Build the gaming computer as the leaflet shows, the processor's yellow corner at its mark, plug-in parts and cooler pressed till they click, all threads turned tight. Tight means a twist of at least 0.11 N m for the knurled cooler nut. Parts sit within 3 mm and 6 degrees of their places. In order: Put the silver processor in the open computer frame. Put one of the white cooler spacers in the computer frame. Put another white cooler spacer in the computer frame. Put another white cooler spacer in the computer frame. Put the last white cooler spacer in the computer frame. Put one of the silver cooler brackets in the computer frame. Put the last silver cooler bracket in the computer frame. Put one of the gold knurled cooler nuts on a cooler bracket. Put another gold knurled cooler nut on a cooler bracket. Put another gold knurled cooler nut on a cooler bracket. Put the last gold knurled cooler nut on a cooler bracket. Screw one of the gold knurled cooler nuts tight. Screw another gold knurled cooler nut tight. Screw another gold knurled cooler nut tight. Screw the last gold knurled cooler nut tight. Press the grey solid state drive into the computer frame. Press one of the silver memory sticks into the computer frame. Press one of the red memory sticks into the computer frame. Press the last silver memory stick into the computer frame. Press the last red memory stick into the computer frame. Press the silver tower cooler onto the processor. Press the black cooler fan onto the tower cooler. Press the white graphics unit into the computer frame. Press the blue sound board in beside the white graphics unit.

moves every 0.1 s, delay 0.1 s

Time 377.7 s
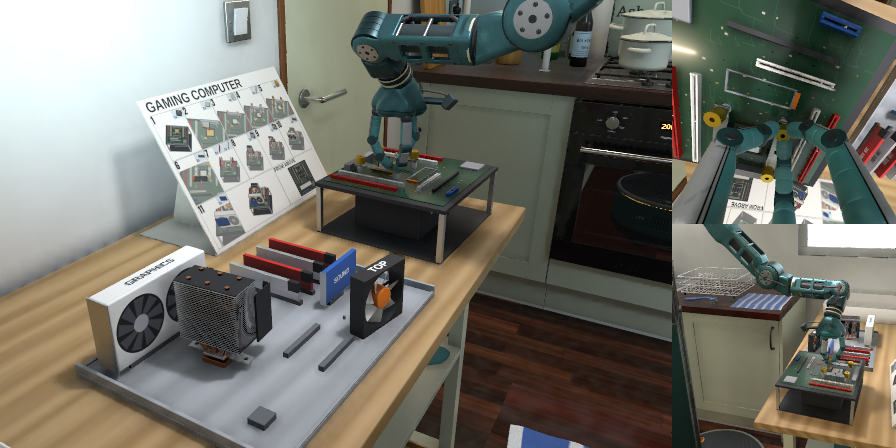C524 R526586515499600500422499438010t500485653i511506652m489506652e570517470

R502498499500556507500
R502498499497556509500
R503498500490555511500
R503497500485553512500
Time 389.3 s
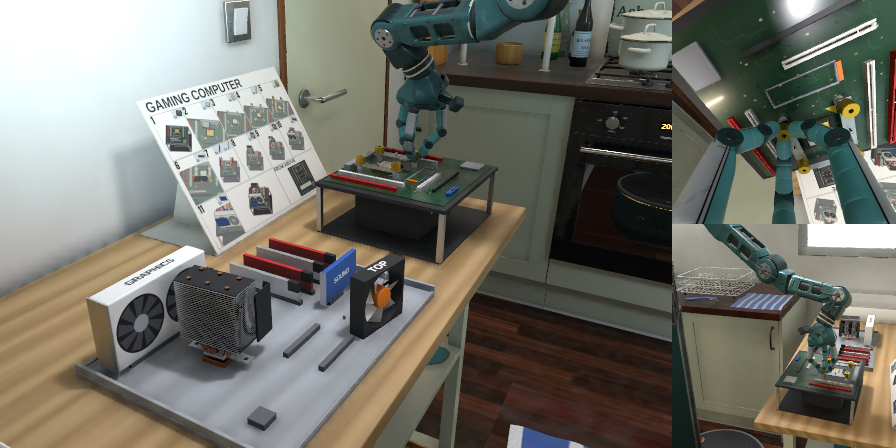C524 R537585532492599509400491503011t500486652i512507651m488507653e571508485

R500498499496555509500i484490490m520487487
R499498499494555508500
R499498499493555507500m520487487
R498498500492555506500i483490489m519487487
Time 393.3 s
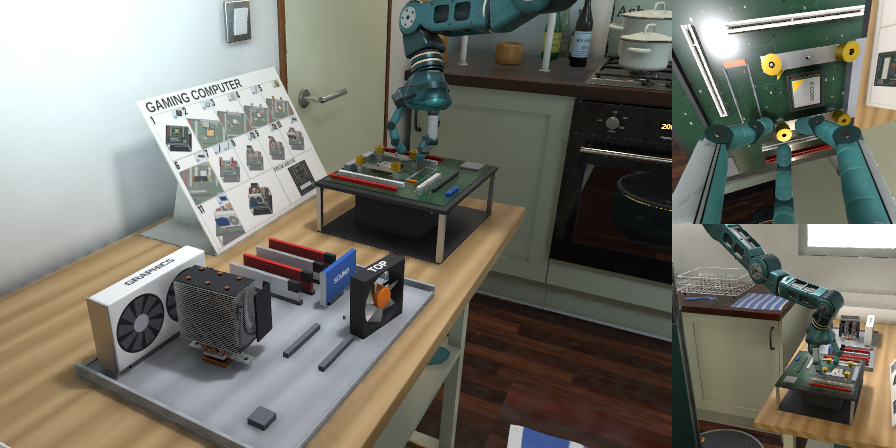C524 R537585532488599512459484590031t500476652i521512652m479512653e578507493

R499500500507444493500
R500500500505445491500
R499500500503445490500
R498500500501444490500
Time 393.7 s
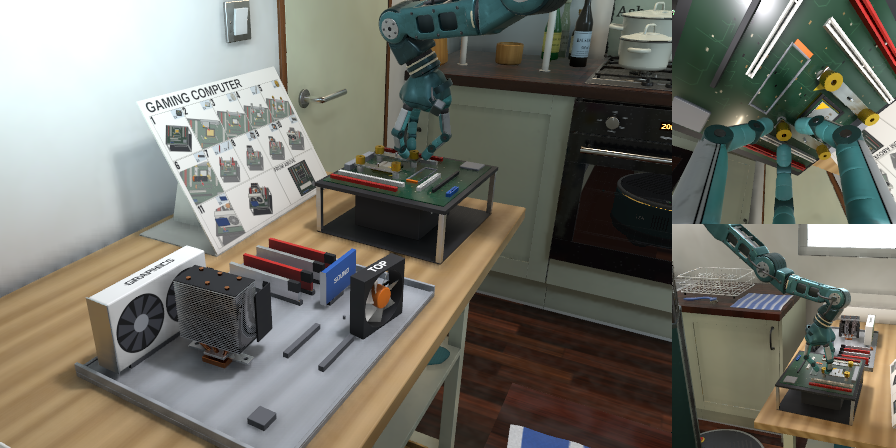C524 R537585532489599511406486532031t500476652i521512652m479512653e573507488

R498501500499444490500
R499501501497445491500
R499501501496445493500
R500501500498444495500
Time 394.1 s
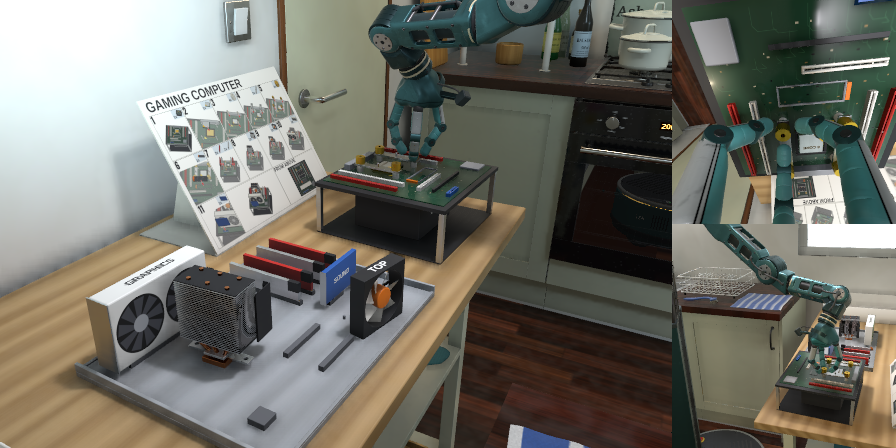C524 R537585532497600502411498454031t500476652i521512652m479512653e571510482

R500501499500443498500
R501500499500444500500
R501499499500444501500
R501500500501444501500
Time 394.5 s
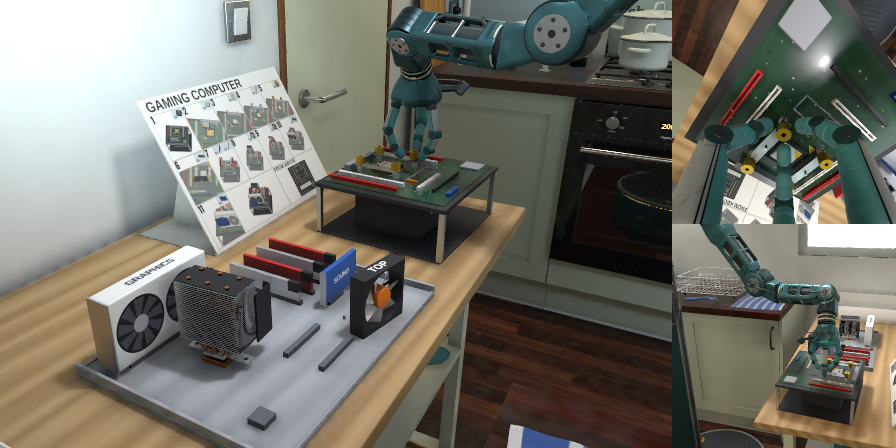C524 R537585532500600499472499404031t500476652i521512652m479512653e580523474

R501501501501448500500
R500500501501467500500
R500500500500487501500
hold
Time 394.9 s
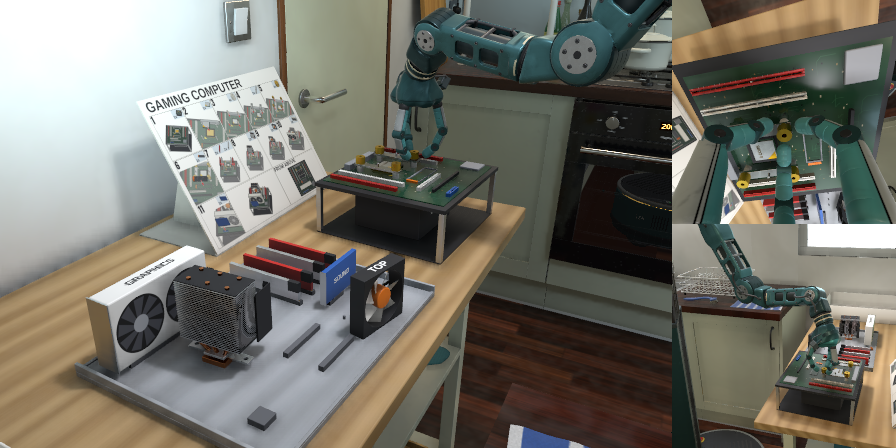C524 R537585532500600500531500405031t500476652i521512652m479512653e589529470

hold
R500500500500500500500
hold
Rt500505500i496498500m504497500
hold
Rt500505500m505497500
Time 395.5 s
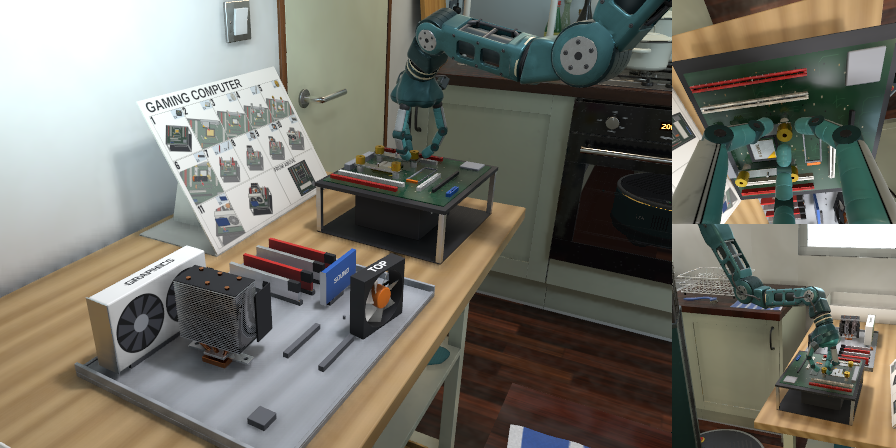C524 R537585532500600500532500405030t500477652i520511652m479512653e590530470

Rt500505500i496498500m505497500
R500500499500501500500t500505500i496498500m505497500
Rt500505500i496498500m505497500
R500500500500502500500t500501500i496498500m505497500
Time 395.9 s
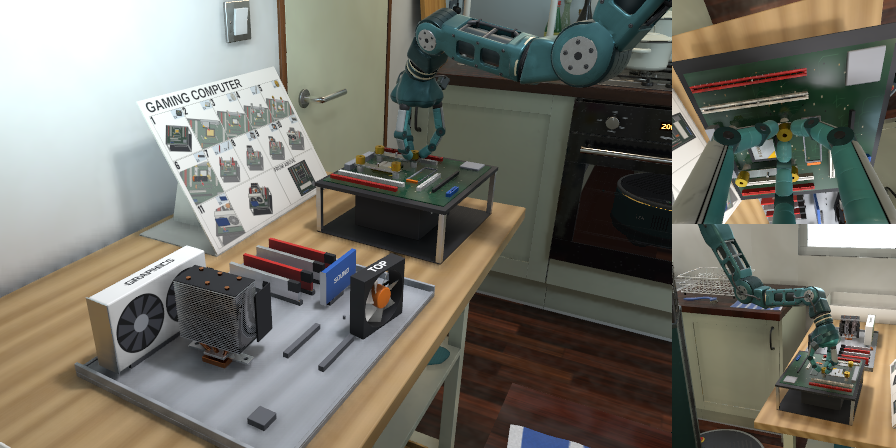C524 R537585532500600500531500405017t500484653i515509652m486508653e590530470

R500500500500503500500t500501499i499499499m502499499
R500500499500514500500t500507497i492495496m508495495
R500501500500532500500t500513493i486492491m515491490
R500500500499546499500t500512494i487493493m513492492
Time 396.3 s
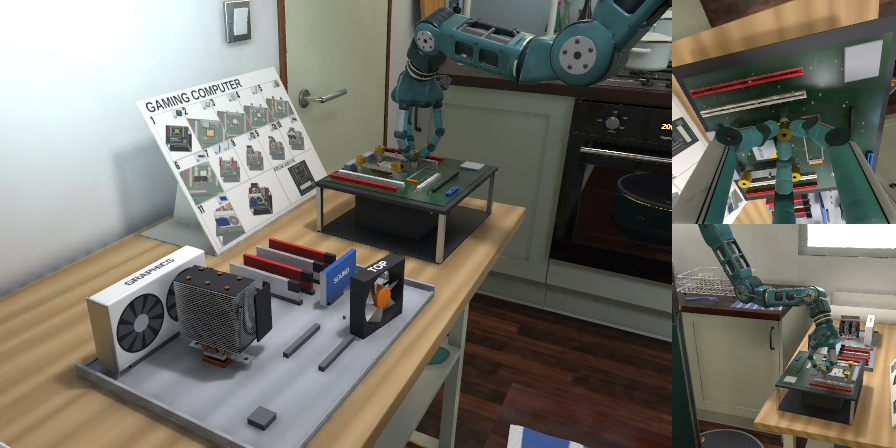C524 R537585532499600500523500403014t500485653i514508652m488507653e589529470

R500500500500553499500t500512494m513492492
R500500500500556500500t500514493i486492492m515491491
R500499499500557500500t500515493i484490491m517490490
R501499499501556501500t500516492i483490490m517490489
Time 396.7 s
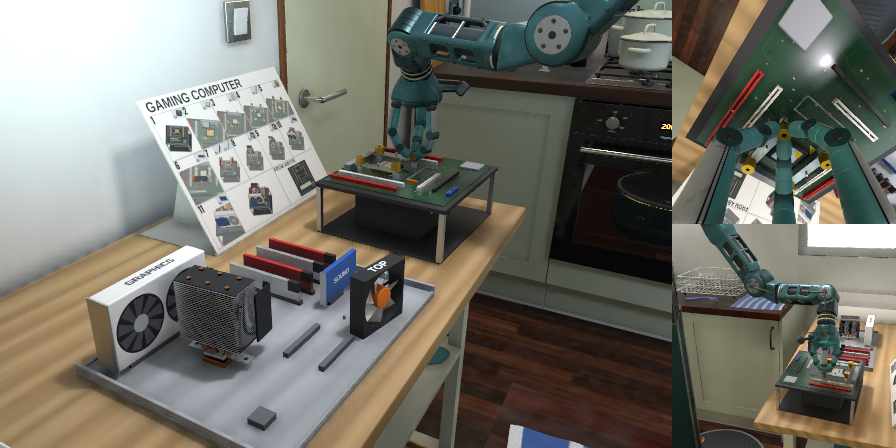C524 R536585532499600500453499412012t500486652i513507652m489507652e579522475

R501499498502556504500i484490490m517489489
R501499498503555507500i484490490m517489489
R501498498503555509500
R501498498502555510500
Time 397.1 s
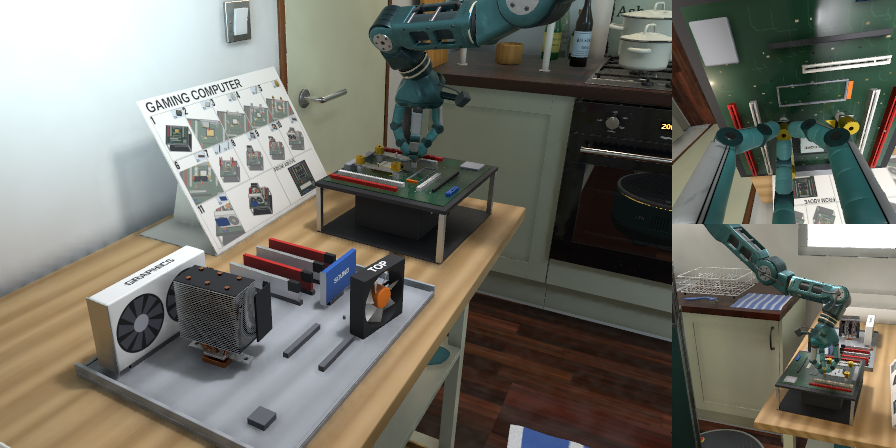C524 R537585532495600505404496473011t500486652i512507651m489507652e571510483

R501498498500555510500
R500498498497555509500t500515492i484490490m518488488
R499498499495555508500
R499498499494556508500i484490490m518488488
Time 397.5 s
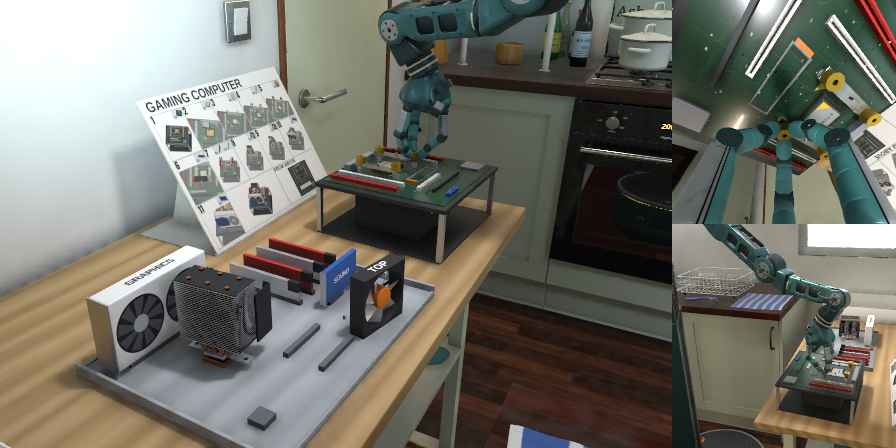C524 R537585532489599513415484550012t500486652i513507652m488507653e573507488

R499498499493556507500i484489490m518488488
R498498500492555506500i483489489m518488487
R498499500491555503500i483489489m518488488
R497499501490555501500i483489489m518488488
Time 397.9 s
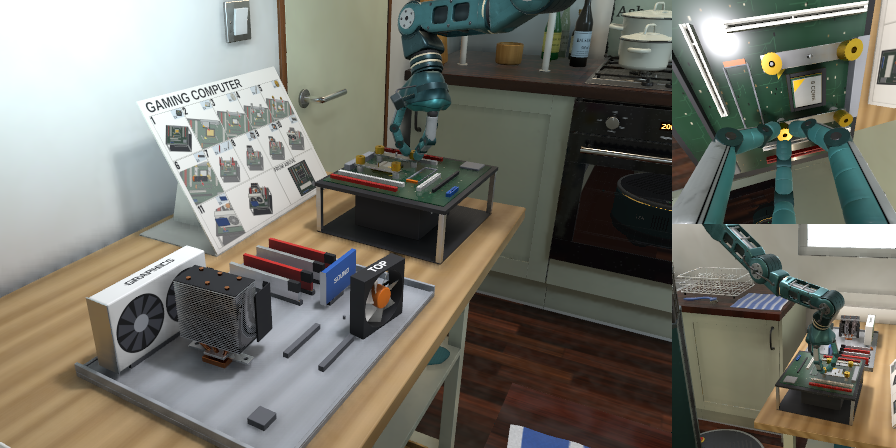C524 R537585532491599512478486597012t500486652i513508652m488507652e578507493

R497499501490556498500i483489489m517488489
R497499501491555497500i483489489m517488489
R498500501495556498500i483489489m517488489
R498500501498556500500i483489489m517488488
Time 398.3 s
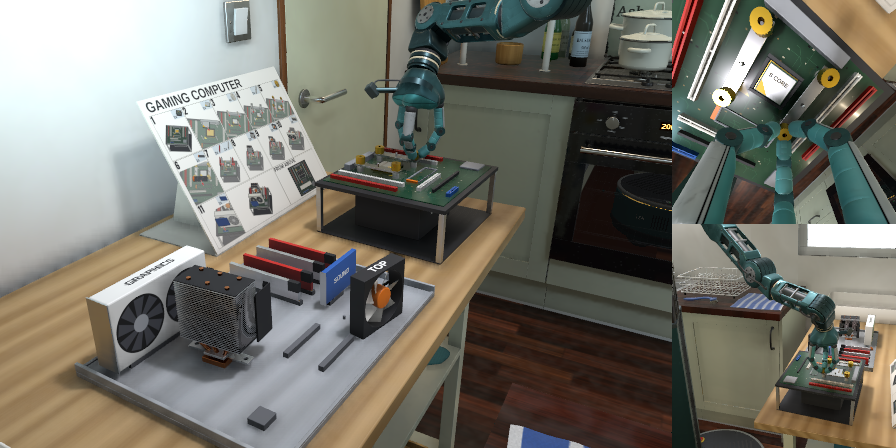C524 R537585532500600502555499584011t500486652i513507652m489507652e583510494

R499499500500557501500i484489489m518488488
R499499500501557501500i484489489m517488488
R499500500501556500500i484489489m517488488
R499500500501556500500i484489489m517488488
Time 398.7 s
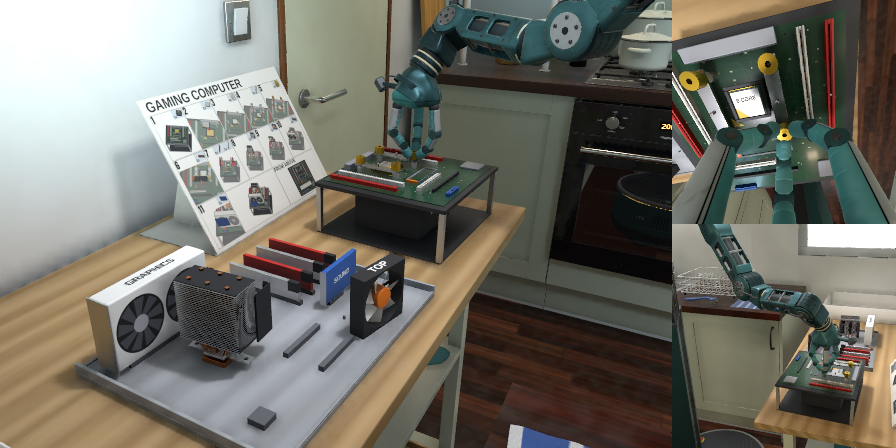C524 R537585532501600499598499518011t500486652i513507652m489507652e592524482

R500499500501555500500i483489489m517488488
R500499501501543501500i483489490m517488489
R499499501501522500500i483489490m516488489
Ri483489489m517488488
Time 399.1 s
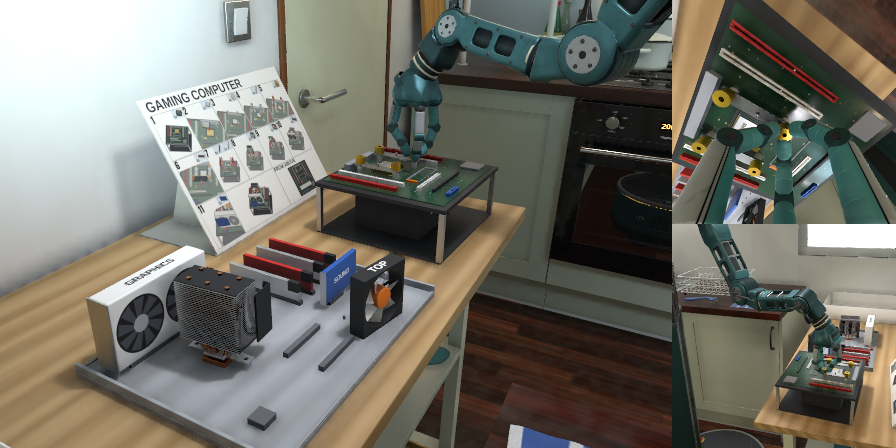C524 R537585532499600499585500447011t500486652i513508652m489506652e594530472

R500499501i483488489m517488489
Ri483488489m517488489
Rt500507497i491494495m509494495
Rt500501500i500500501m501500500
R500499501501497500500t500499500i501500500m499500500
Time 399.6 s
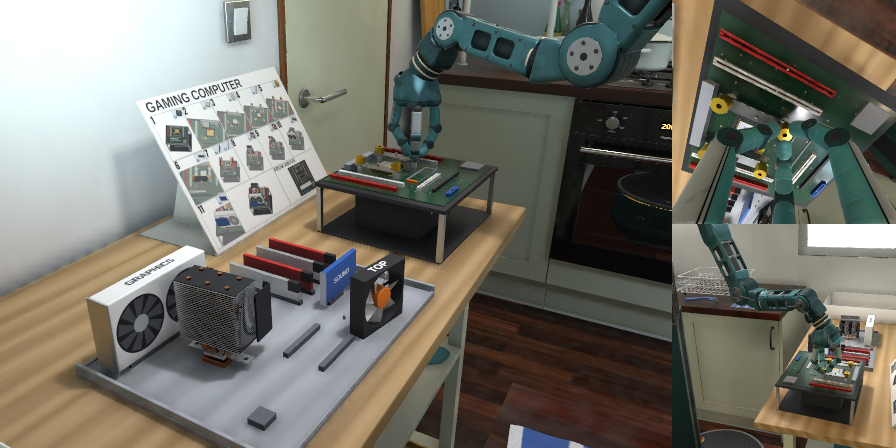C524 R537585532500600499581500442012t500486652i513508652m489507652e594530472

R500500501501493500500t500499500i501501500m499501500
R501501500500483499500t500498499i501501499m499501499
R501501500500470499500t500497499i502501499m498501499
R501501500500457499500t500493500i506504499m493504499
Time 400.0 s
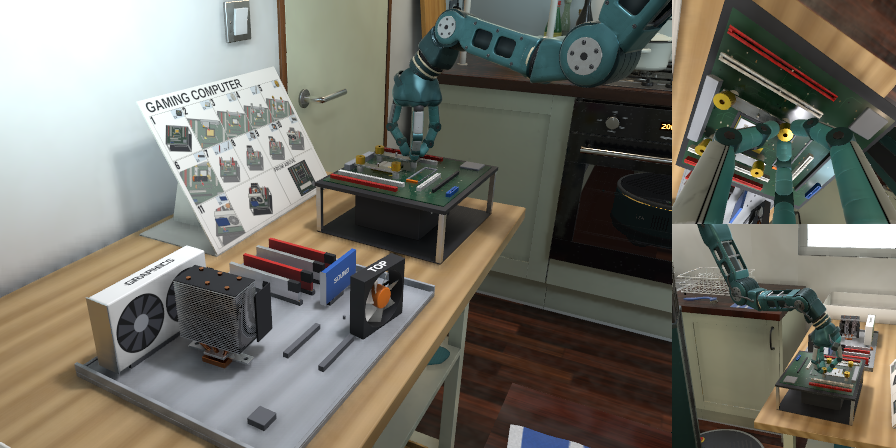C524 R536585532500600500588500452017t500484652i516509653m486508653e594530473

R501501500499449500500t500493501i505503500m493504500
R500500501499445500500
R500499501499444500500
R500499500500444501500
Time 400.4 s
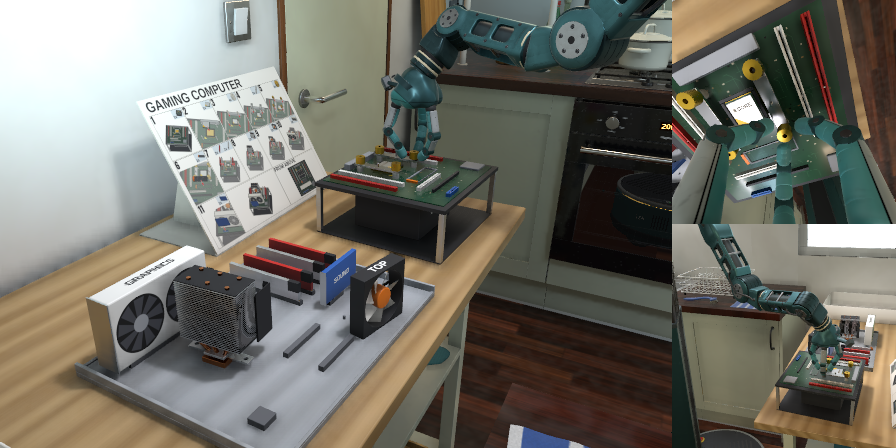C524 R537586532501600500598499518030t500477653i521512652m480512652e592524481

R500499500501444501500
R500499500504444502500
R500498499507445503500
R501499498509445503500
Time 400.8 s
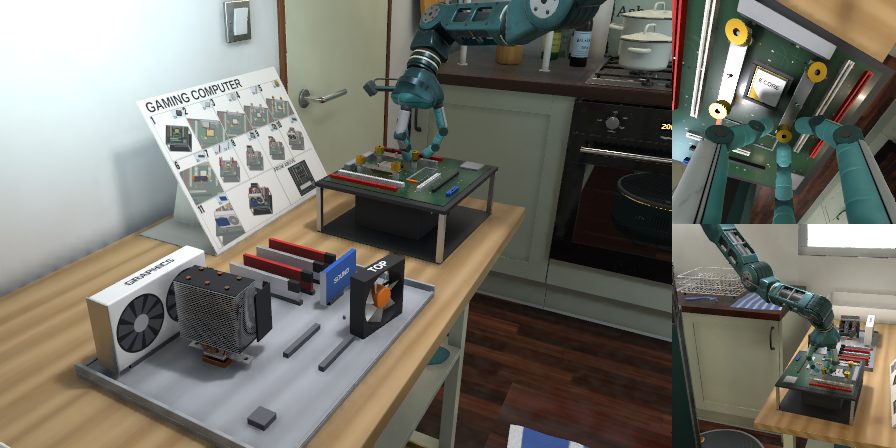C524 R537585532498600503554498584031t500477653i521512652m479512652e584511493

R501499498510444502500
R501499498509444499500
R500500499509444496500
R499499500508445495500
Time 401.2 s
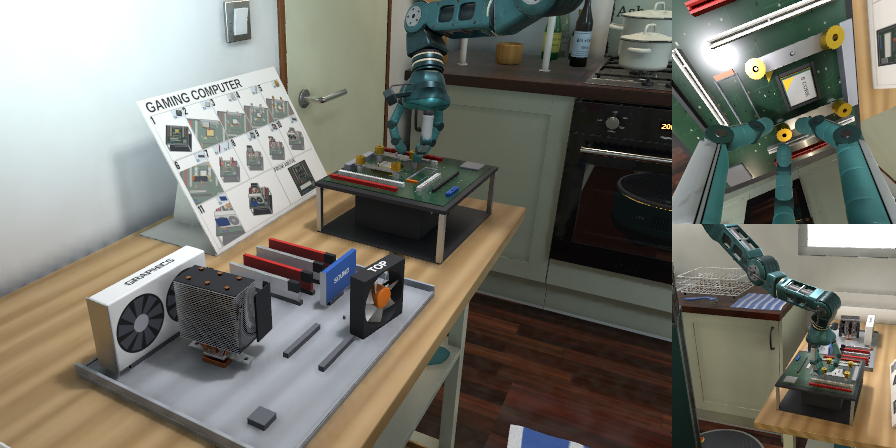C524 R537585532490599511478486597031t500477653i521512652m479512652e579507493

R499500500507445494500
R499500500506445492500
R499500499505445491500
R499500500502444490500
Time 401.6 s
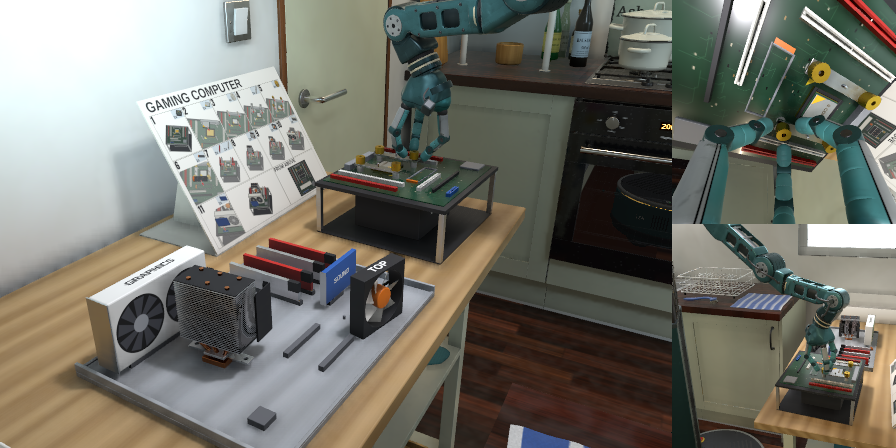C524 R537585532488599512415484550031t500477653i521512652m479512652e573506489

R499501500499445490500
R498500501498445490500
R498501501497445492500
R499501500497444494500
